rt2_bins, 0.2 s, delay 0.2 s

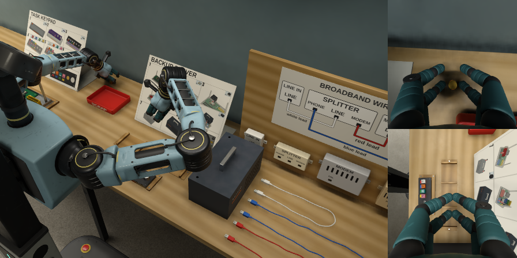R 454 -147 1011, -2 39 -92, 100 0 -2, 0, tips 19 -6 130, 19 7 131, -19 6 130, -19 -7 130. L 729 359 828, 54 3 -84, 4 -100 0, 26, tips 19 21 131, 19 -21 131, -19 -21 131, -19 21 131. Base. Camera -301 -800 1872, 61 39 -69, 54 -84 0

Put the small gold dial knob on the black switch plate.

0 128 128 128 128 128 128 255 128 128 128 128 128 128 128 128 128 128 128 128 128 128 128 128 128 128 216 128 126 128 128 130 128 128 130 128 128 126 128 128 128 128
